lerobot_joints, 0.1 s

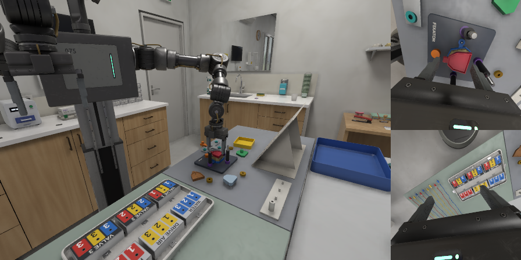R joints 140 12 -134 117 -43 31 -172, 459 -140 387, 0 0 -100, 0 100 0, 110. L joints 82 62 -117 107 -58 -13 57, 405 443 68, 0 0 -100, 96 27 0, 73. Torso joints 881. Camera 1003 -117 465, -76 55 -33, 60 80 -3
{"right_j1.pos": 139.6, "right_j2.pos": 12.3, "right_j3.pos": -133.7, "right_j4.pos": 116.5, "right_j5.pos": -42.7, "right_j6.pos": 31.2, "right_j7.pos": -171.7, "right_grip.pos": 100, "left_j1.pos": 81.9, "left_j2.pos": 62.5, "left_j3.pos": -116.6, "left_j4.pos": 106.6, "left_j5.pos": -58.1, "left_j6.pos": -13.0, "left_j7.pos": 57.3, "left_grip.pos": 67, "t1.pos": 880.8}

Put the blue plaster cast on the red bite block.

{"right_j1.pos": 139.6, "right_j2.pos": 12.3, "right_j3.pos": -133.8, "right_j4.pos": 116.6, "right_j5.pos": -42.7, "right_j6.pos": 31.2, "right_j7.pos": -171.6, "right_grip.pos": 100, "left_j1.pos": 85.1, "left_j2.pos": 63.6, "left_j3.pos": -116.2, "left_j4.pos": 109.3, "left_j5.pos": -61.5, "left_j6.pos": -12.0, "left_j7.pos": 59.2, "left_grip.pos": 67, "t1.pos": 881.0}
